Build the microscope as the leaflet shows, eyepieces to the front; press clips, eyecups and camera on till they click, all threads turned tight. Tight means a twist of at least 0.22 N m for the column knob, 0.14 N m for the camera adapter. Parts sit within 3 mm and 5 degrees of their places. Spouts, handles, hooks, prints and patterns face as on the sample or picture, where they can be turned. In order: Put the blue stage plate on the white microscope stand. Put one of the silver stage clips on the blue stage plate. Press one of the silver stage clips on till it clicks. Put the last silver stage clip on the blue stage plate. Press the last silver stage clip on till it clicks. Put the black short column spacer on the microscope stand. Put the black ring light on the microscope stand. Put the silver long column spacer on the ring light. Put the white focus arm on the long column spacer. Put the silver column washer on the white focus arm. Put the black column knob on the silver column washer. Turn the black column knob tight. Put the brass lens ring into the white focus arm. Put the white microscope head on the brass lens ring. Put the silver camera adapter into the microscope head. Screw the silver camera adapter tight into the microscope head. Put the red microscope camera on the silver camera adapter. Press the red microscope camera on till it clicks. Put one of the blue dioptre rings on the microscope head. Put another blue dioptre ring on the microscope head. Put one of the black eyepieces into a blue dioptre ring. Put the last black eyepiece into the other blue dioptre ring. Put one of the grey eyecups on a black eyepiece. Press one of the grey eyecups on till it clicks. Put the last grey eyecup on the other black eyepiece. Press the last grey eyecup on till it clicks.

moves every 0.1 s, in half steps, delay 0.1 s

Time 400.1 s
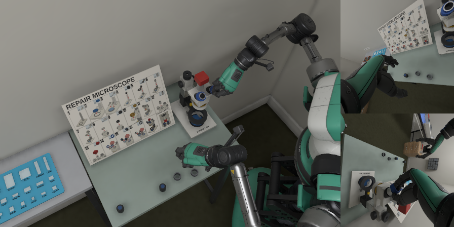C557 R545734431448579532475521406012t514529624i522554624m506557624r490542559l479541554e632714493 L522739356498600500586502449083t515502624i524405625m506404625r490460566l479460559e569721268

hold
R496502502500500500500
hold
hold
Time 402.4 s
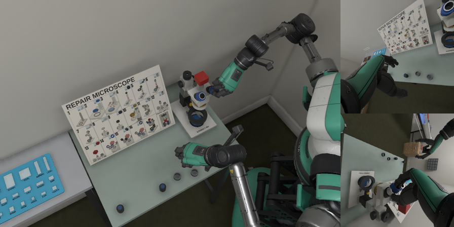C557 R545734431448579531475521405022t514525624i523560625m506563625r490542560l479541554e632714493 L521739357498600500586501449083t515502624i524405625m506404625r490460566l479460559e569721268

Rt501495500i500519498m499516499r500498503l500500502
Ri500511499m499509499r500500502
Ri501504500r500500502l500500502
Ri501500500m500499500
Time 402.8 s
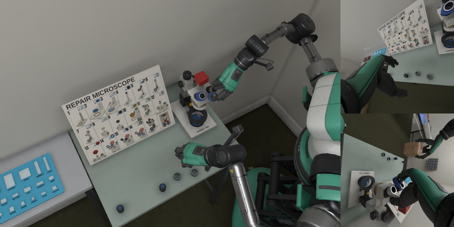C557 R545734431448579531475521405054t515516624i523586624m506585624r490540564l478541557e632714493 L521739357498600500586501449083t515502624i524405625m506404625r490460566l479460559e569721268

Ri501497501m500497501r500500502
Ri501495501m500495501l500499501
Ri501494501m500494501
Ri501494501m499494501
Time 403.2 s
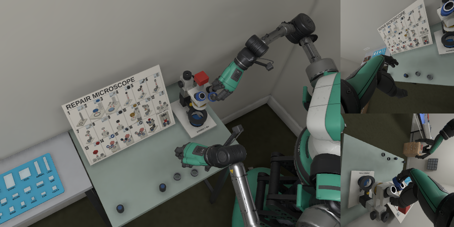C557 R545734431448579531475521405053t515516624i523584625m506584625r490540566l478540558e632714493 L521739357498600500586501449083t515502624i524405625m506404625r490460566l479460559e569721268

Ri501495501m499495501l501499501
Rm499496500
Ri501498500
hold
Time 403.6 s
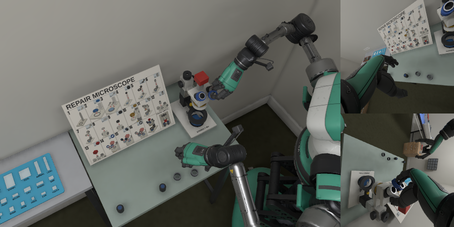C557 R545734431448579531475521405046t515516624i524577626m506577626r490540566l479539559e632714493 L521739357498600500586501449083t515502624i524405625m506404625r490460566l479460559e569721268

hold
hold
R502496499497500499500
R503494501496498500500i501501500
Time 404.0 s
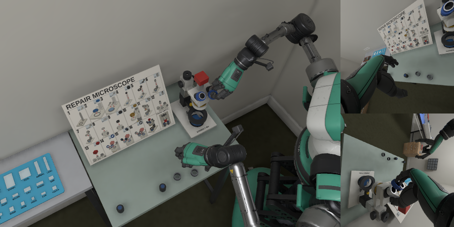C557 R545734431448579531475521405045t515516625i524576626m506576625r490540566l479539559e632714493 L521739357498600500586501449083t515502624i524405625m506404625r490460566l479460559e569721268

R501496506492496502500
R501498511489496501500m500501500
R502498514487494500500
R505496515482494500500i500501500
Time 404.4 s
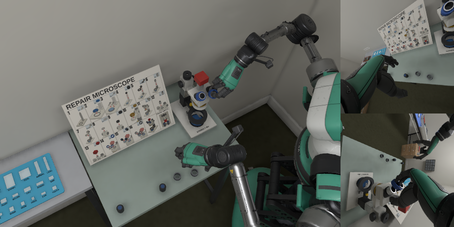C557 R545733431447581526477515404045t515516625i524576626m506576625r490540566l479539559e634716494 L521739357498600500586501449083t515502624i524405625m506404625r490460566l479460559e569721268

R505496515479494499500
R503496516480492501500
R503498516482492500500
R504496513484494499500
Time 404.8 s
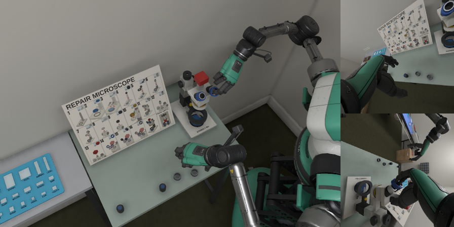C557 R546733434446583512482502402045t515516625i524577626m506577625r490540566l479539559e639719495 L521739357498600500586501449083t515502624i524405625m506404625r490460566l479460559e569721268

R503498512487496500500
R502498508488496499500i500501499
R501498506491496500500
hold
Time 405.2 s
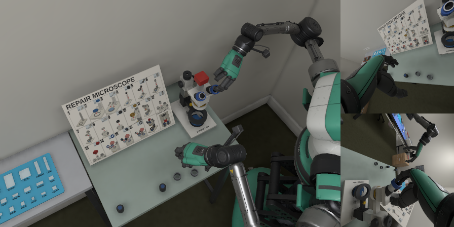C557 R547732436446584502485493401045t515516625i524577625m506577625r490540566l479539559e642722496 L521739357498600500586501449083t515502624i524405625m506404625r490460566l479460559e569721268

hold
hold
Ri500500501
hold
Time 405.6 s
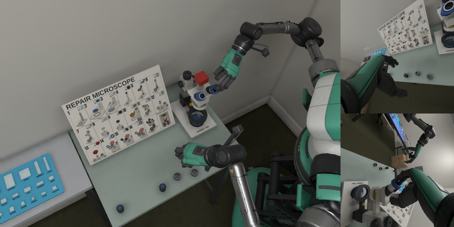C557 R547732437446584499487490401046t515516625i524578625m506577625r490540566l479539559e643722496 L521739357498600500586501449083t515502624i524405625m506404625r490460566l479460559e569721268

hold
hold
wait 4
Ri501499500
hold
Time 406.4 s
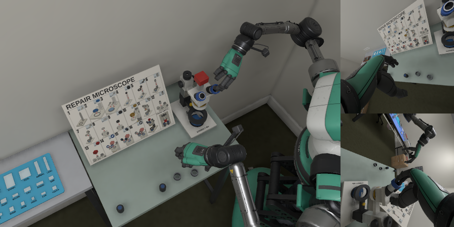C557 R547732437446584499487490401046t515516625i524577626m506577625r490540566l479539559e643722496 L521739357498600500586501449083t515502624i524405625m506404625r490460566l479460559e569721268

hold
hold
R503498501504500503500
R504498500507500505500
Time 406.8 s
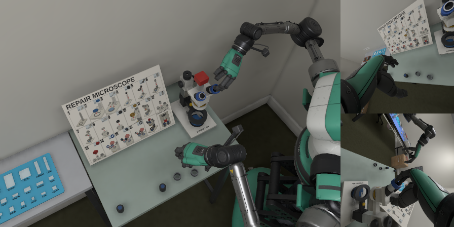C557 R547732437446584499487490401045t515516625i524577626m506577625r490540566l479539559e643722496 L521739357498600500586501449083t515502624i524405625m506404625r490460566l479460559e569721268

R505498497510500506500
R504498498507500505500i500501500
R501498502504500505500
R501500502
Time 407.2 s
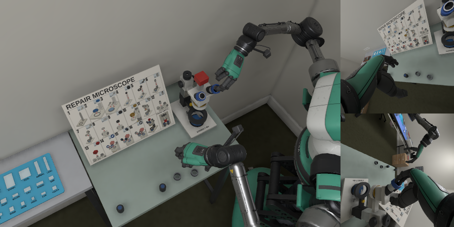C557 R547732437443582503487495401045t515516625i524577626m506577625r490540566l479539559e644722496 L521739357498600500586501449083t515502624i524405625m506404625r490460566l479460559e569721268

R499502503
hold
R498502501
hold
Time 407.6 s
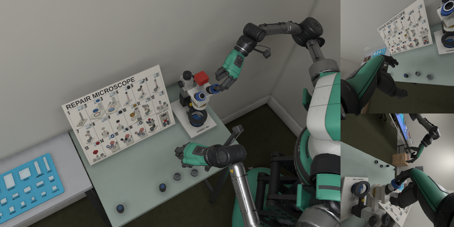C557 R547732437442581504487496401046t515516625i524577626m506577625r490540566l479539559e644722496 L521739357498600500586501449083t515502624i524405625m506404625r490460566l479460559e569721268

hold
R502500499
hold
R503500501i499500500
R501500502
hold
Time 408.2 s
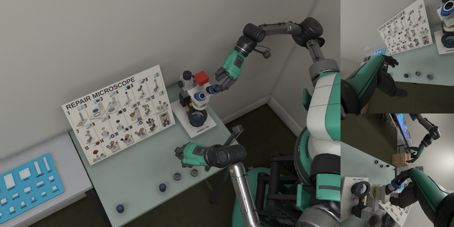C557 R547732437442581504487496401046t515516625i524577626m506577625r490540566l479539559e644722496 L521739357498600500586501449083t515502624i524405625m506404625r490460566l479460559e569721268

R498502501
R498502501i501500500
hold
R500500500
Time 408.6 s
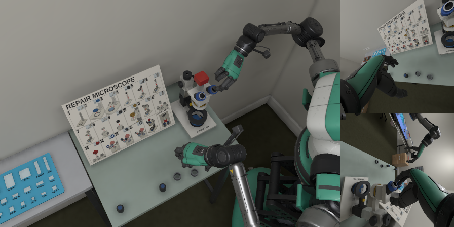C557 R547733437442581504487496401046t515516625i523577625m506577625r490540566l479539559e644722496 L521739357498600500586501449083t515502624i524405625m506404625r490460566l479460559e569721268

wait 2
R501496497 L496502497t500496500i500503500m500503500
R505490496 L489506496500498500500t500494501i500502500m500502500
R510478489 L479514492500494500500t500485501i500507501m500507500r500500498l500500498
R515472489499502498500 L465520488500492500500t500495500i500504500m500504500r500501500l500501500
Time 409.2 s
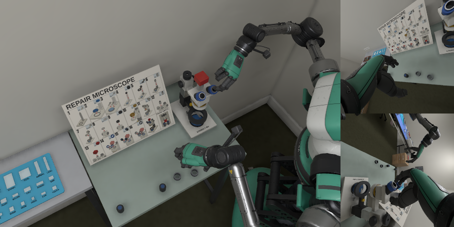C557 R547732437442581504487496401046t515516625i524577626m506577625r490540566l479539559e644722496 L520739356498600500586501449078t515499624i524407625m506406625r490460566l479460559e569721268

R515488517496510491500 L448530480500488500500t500497500i500504500m500505500
R514510553493520486500 L436540477500484500500t499498499i500502499m500505500r500500501l500500501
R516530579490526483500 L425548474500480500500i500504500m500505500
R514540591489528481500 L418550473501480502500t500496500i500505500m500505500
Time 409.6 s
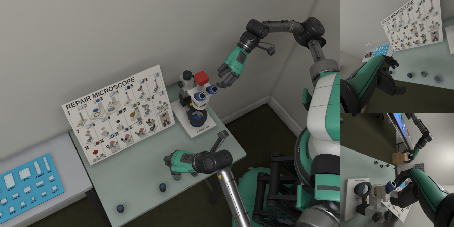C557 R550730441447584506480494402046t515516625i524577626m506577625r490540566l479539559e647722497 L510746352499600500590501457065t515492625i524412625m506412625r490460566l479461559e568723268

R516546594490530478500 L415552470501480502500t500497500i500506500m500505500
R515548592490530478500 L414554468500478500500t500496500i500505500m500505500
R514554589490530478500 L414554468500478500500t500496500i500505500m500505500e482508522
R514558589490530478500 L415552470499478503500t500496500i500505500m500505500
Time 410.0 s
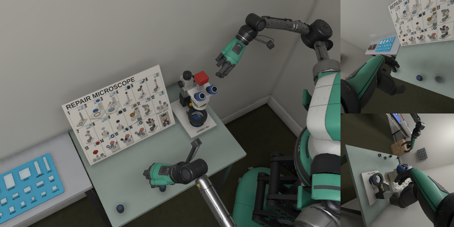C557 R554740461461592508458490410046t515516625i524577626m506577625r490540566l479539559e656726497 L492757346500600500596500471054t515487624i523418625m506418625r490460566l479461559e565727272

R513562587490530478500 L415552470499480503500t500496500i500505500m500505500
R512564585490530478500 L415552470501480502500t500496500i500505500m500505500
R510568582490530478500 L414552468501478502500t500496500i500505500m500505500
R511568579491530480500 L416552469501478502500t500496500m500503500
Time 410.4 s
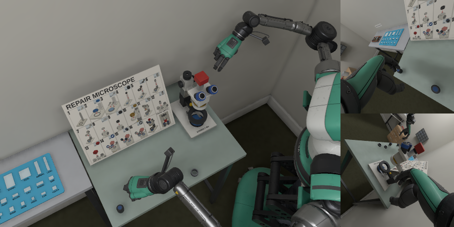C557 R558753479479597507438492422046t515516625i524577626m506577625r490540566l479539559e661728497 L473768340500600500599500486043t515483624i523424625m506425625r490460566l479461559e560730278

R511566574491528480500 L423550473499480503500t500495500i500503500m500503500r500500499
R510560568491524482500 L434546478499484503500t501487498i500507499m500507498r500500497l500500498
R508548554493520486500 L456542486501490502500t500498500i500501500m500501500r500500499l501500500
R507534539498516490500 L476538491501494502500t500503500i500498500m500498500r500500501l500500501
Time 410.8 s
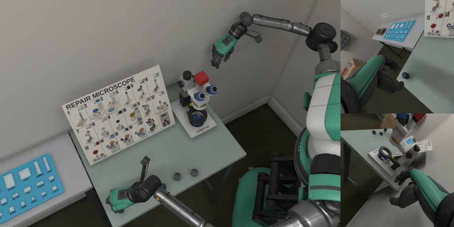C557 R560768495494600502422496437046t515516625i524577626m506577625r490540566l479539559e661729497 L457779334500600500600500501032t515476624i523429625m506430625r490460565l479461559e555734289

R504520522499510494500 L491526495
R503510512 L499514498i500498500
L500504500
R501500502500500500500
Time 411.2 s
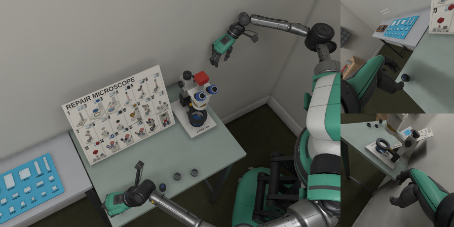C557 R561773501500600500418499443046t515516625i524577626m506577625r490540566l479539559e660730497 L454785333499600500600501503036t515479624i524428625m506428625r490460566l478461560e554736292

hold
hold
hold
L500502500
L498508501
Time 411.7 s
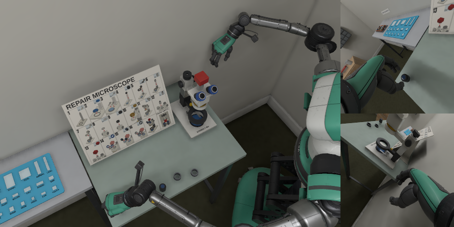C557 R562773501500600500417500444046t515516625i524577626m506577625r490540566l479539559e660730497 L454785333499600500600501503036t515479624i524428625m506428625r490460566l478461560e554736292

L499516503
L501524502
L501530502
L500534500
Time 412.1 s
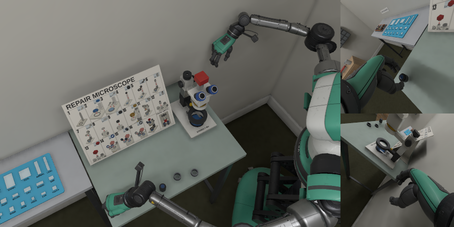C557 R561773501500600500418499443046t515516625i524577626m506577625r490540566l479539559e660730497 L453789333499600500600501503036t515479624i524428625m506428625r490460566l478461560e554738293

L500530500
L502524499
L500514500
L500508500
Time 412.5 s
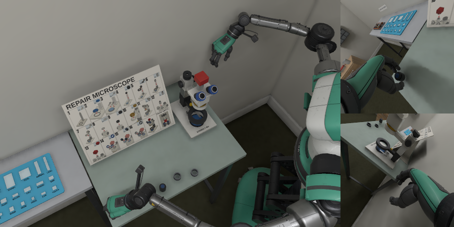C557 R561773501500600500418499443046t515516625i524577626m506577625r490540566l479539559e660730497 L453795333499600500600501503036t515479624i524428625m506428625r490460566l478461560e554740293

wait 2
Lt500498500i500502500m500502500
Lt500495500i500504500m500504500
Li500504500m500504500
Li500504500m500504500
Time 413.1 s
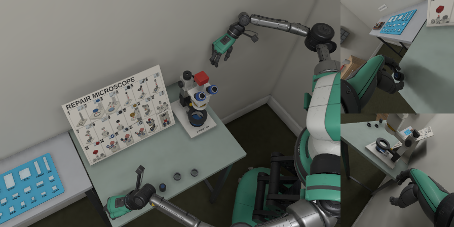C557 R561773501500600500418499443046t515516625i524577626m506577625r490540566l479539559e660730497 L453796333499600500600501503033t515477624i523429625m506429625r490460566l478461560e554741294

Lt500497500i500504500m500504500
Lt500497500i500504500m500504500
Li500504500m500504500
Lt500502500i500505500m501500500
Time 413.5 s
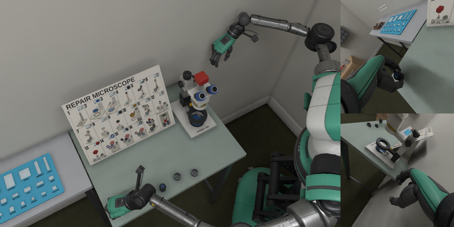C557 R561773501500600500418499443046t515516625i524577626m506577625r490540566l479539559e660730497 L453796333499600500600501503024t515473624i524434625m506434625r490460566l478461560e554741294

Lt500494499i500502499m500502499r500500499l501500499
Lt501485496i499505498m500505497r500500497l501500497
Lt502481495i499505498m499507497
Lt501487496m500506498r500500497
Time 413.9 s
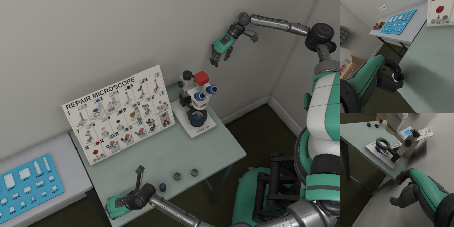C557 R561773501500600500418499443046t515516625i524577626m506577625r490540566l479539559e660730497 L453796333499600500600501503023t515474624i524436625m506435625r490460566l479461559e554741294

Li499507498m500507498r500500497l501500498
Lt501487497r500500497l501500498
Lr500500497l500500498
Lt501486496r500500497l500500498
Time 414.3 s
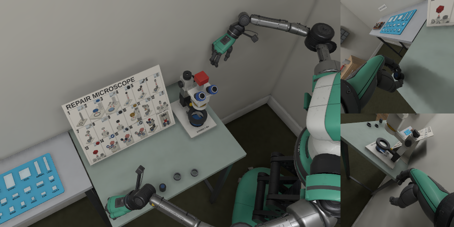C557 R561773501500600500418499443046t515516625i524577626m506577625r490540566l479539559e660730497 L453796333499600500600501503021t515472624i524436625m506435625r490460562l479461556e554741294

L500496500t501485496i499507498l500500498
L500490500m500508497r500499497l500499498
L500478500i499508498l500499498
L504466503t502484496
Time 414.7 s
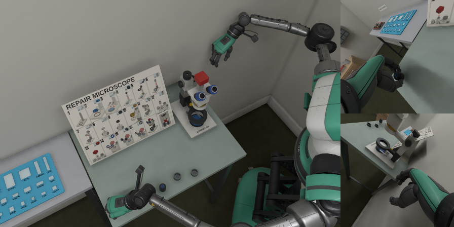C557 R561773501500600500418500443046t515516625i524577626m506577625r490540566l479539559e660730497 L453795333499600500600501503021t515471624i524436625m506435625r491460559l479460553e554740294

L519456517502506504500t502484495m499508497r499499499l500499499
L536452534503512507500l500499499
L551450547504518509500e518482454
L561448558507520510500t502482494i498509497m500509496r500498499e519482456
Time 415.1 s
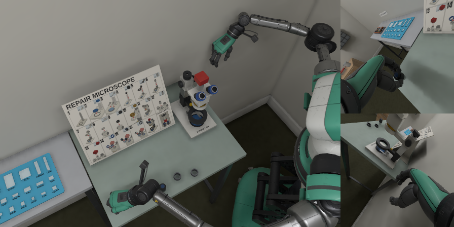C557 R561773501500600500418499443046t515516625i524577626m506577625r490540566l479539559e660730497 L457787337496600501600504499021t515471624i524436625m506435625r490459557l478459552e555738289

L565446562508522512500e520486459
L569446565508522512500e520490464
L569444565508524512500t501482495e516490473
L569446565508524512500e512490479
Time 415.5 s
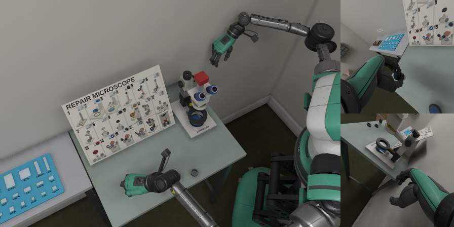C557 R561773501500600500418499443046t515516625i524577626m506577625r490540566l479539559e660730497 L470776350488599507598513484020t516471624i524436625m506436625r490457556l478459551e559735280

L569444565508524512500
L569446567508522512500
L567444566506522513500
L569444565506524513500
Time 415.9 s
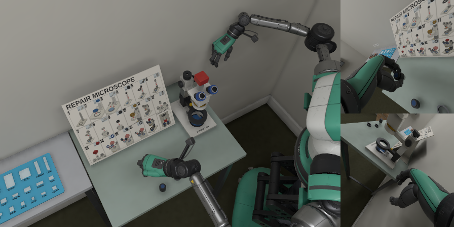C557 R561773501500600500418500443046t515516625i524577626m506577625r490540566l479539559e660730497 L485765364480597515592524469021t515471624i523436625m506436625r490457556l478459551e561733276

L569446565508524512500
L568446563508522512500e497486504
L568446563508522512500e494484510
L567446566508524512500e491486513
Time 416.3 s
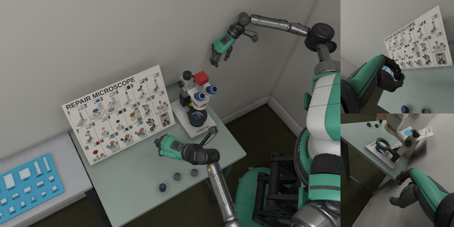C557 R561773501500600500418500443046t515516625i524577626m506577625r490540566l479539559e660730497 L499753378474594523583534455021t515471624i523436625m506436624r490457556l478459551e561731276

L567446566508524512500
L566444564506524513500
L568444563506522513500
L569446565508522512500
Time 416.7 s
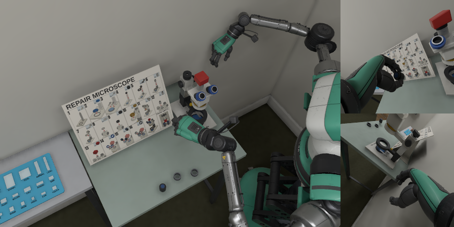C557 R561773501500600500418500443046t515516625i524577626m506577625r490540566l479539559e660730497 L514741393470590532570544444021t515471624i523436625m506436624r490457556l478459551e559728280

L568446563508524512500e485482529
L565448562508524512500e485480534
L560452560506520513500e484482536
L554462556505518511500e485488538
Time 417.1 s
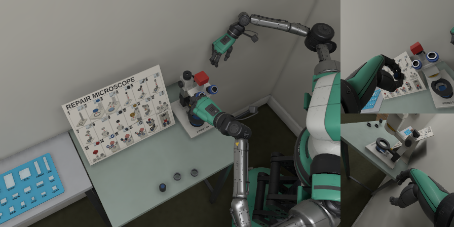C557 R561773501500600500418500443046t515516625i524577626m506577625r490540566l479539559e660730497 L526731405469586541557551436021t515471624i523436625m506436624r490457556l478459551e555725287

L533484546506514508500e489498532
L513508536504508505500
L500516522
L496510511
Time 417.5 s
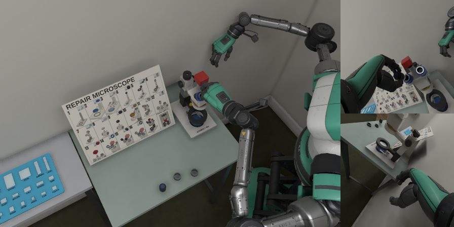C557 R562773501500600500418499443046t515516625i524577626m506577625r490540566l479539559e660730497 L536726416468582548546558432021t515471624i523436625m506436624r490457556l478459551e553724295

hold
hold
hold
L500500500
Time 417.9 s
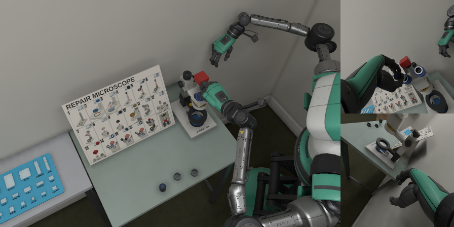C557 R562773501500600500418499443046t515516625i524577626m506577625r490540566l479539559e660730497 L535728418468582548545558432021t515471624i523436625m506436624r490457556l478459551e552725296

hold
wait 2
L502502499499502498500
L500506500
L498506501
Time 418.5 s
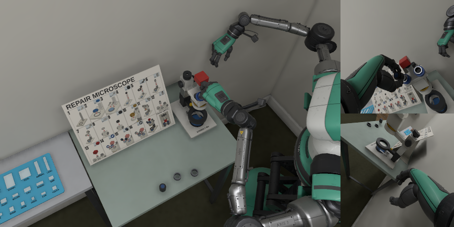C557 R562773501500600500418499443046t515516625i524577626m506577625r490540566l479539559e660730497 L535728419469582548545557432021t515471624i523436625m506436624r490457556l478459551e552725296

L499504503499500498500
hold
L499500503
L498500501
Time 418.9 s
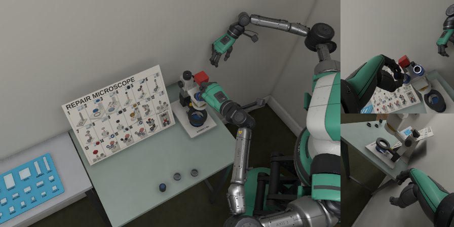C557 R561773501500600500418499443046t515516625i524577626m506577625r490540566l479539559e660730497 L535729419470582548546557431021t515471624i523436625m506436624r490457556l478459551e552725296

L499502498
Lt501481494m500508498
L501500497
L502500499
